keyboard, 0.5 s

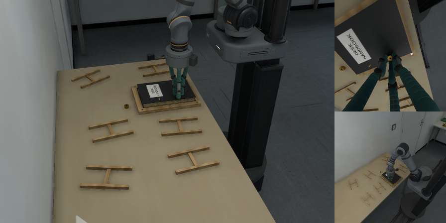R 45 761 1206, 1 100 1, 86 -1 52, 16. Base. Camera 814, 0 58 82, 100 0 0

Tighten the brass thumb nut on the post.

> f1 e64 x4
